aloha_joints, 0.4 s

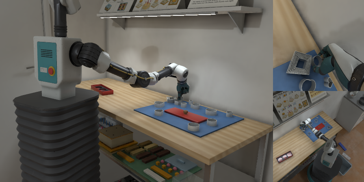R joints 59 21 45 29 -69 -29, 677 -406 32, 0 0 -100, 97 22 0, 25, tips 15 19 124, 15 74 125, 6 44 73, -10 40 66, -21 39 59. Torso joints 324. Base. Camera -915 -1019 500, 83 50 -25, 52 -85 1
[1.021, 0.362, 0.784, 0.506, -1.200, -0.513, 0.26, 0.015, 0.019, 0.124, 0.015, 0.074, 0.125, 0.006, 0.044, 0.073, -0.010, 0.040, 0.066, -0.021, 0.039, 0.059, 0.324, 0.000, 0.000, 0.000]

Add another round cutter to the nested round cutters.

[1.032, 0.369, 0.850, 0.499, -1.271, -0.481, 0.11, 0.015, 0.025, 0.123, 0.015, 0.068, 0.125, 0.006, 0.044, 0.069, -0.010, 0.040, 0.061, -0.021, 0.039, 0.056, 0.324, 0.000, 0.000, 0.000]
